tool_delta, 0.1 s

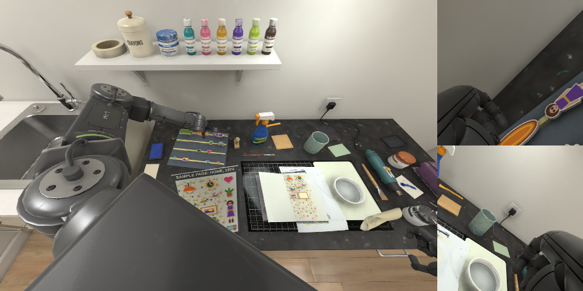R 493 462 8, 7 96 29, 24 -30 92, 22, tips 14 15 90, 14 63 92, 6 37 62, -8 34 55, -18 33 50. L -76 620 527, 0 100 -1, -4 -1 -100, 22, tips 14 -15 90, 13 -64 91, 6 -36 62, -8 -33 55, -18 -33 50. Base. Head 31 54. Camera 697, 0 81 58, 100 0 0

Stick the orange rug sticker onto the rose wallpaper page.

R500500500500500500501t500500500i500500500m500500500r500500500l500500500 L479461509501500508499t500500500i500501500m500500500r500500500l500500500 B500500500 E500500
